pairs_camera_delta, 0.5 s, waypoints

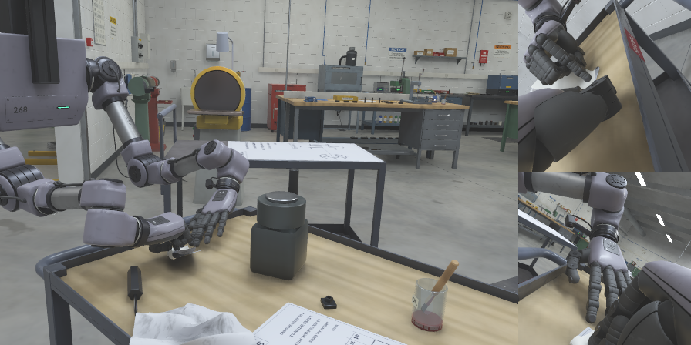R -191 177 1010, 28 72 64, 61 -65 46, 0, tips 21 44 80, 20 44 123, 5 43 75, -11 40 66, -27 38 60. L -112 182 1132, 11 99 4, 44 -8 90, 39, tips 56 -91 68, 30 -139 102, 5 -153 102, -20 -145 97, -44 -122 85. Base. Camera 1267, 3 -97 -23

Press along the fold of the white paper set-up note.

R: position x=-1 y=+0 z=+0 rotation rx=+0.0 ry=+0.0 rz=+0.1 thumb thumb_x=+0 thumb_y=+1 thumb_z=+0 index index_x=+0 index_y=-1 index_z=-1 ring ring_x=+0 ring_y=+0 ring_z=+0 little little_x=+0 little_y=+0 little_z=+0 | L: position x=-1 y=+0 z=+0 grip=-2 thumb thumb_x=+1 thumb_y=+0 thumb_z=+0 index index_x=-1 index_y=+5 index_z=+5 middle middle_x=+0 middle_y=-1 middle_z=+0 ring ring_x=+0 ring_y=+0 ring_z=+0 little little_x=+0 little_y=+0 little_z=+0 | base forward=+0 left=+0 turn_left=+0.0
